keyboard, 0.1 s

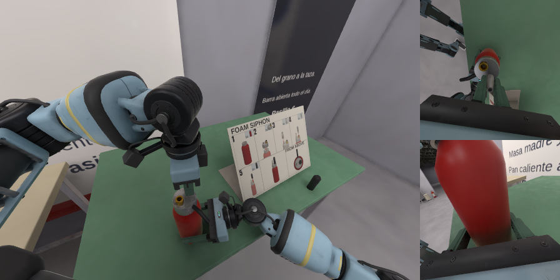R -72 472 190, -98 19 -9, -9 -1 100, 76. L -51 294 203, 0 100 1, -21 -1 98, 15. Base. Head 12 37. Camera 527, 0 60 80, 100 0 0

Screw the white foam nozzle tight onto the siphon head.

R> x12 L> z11
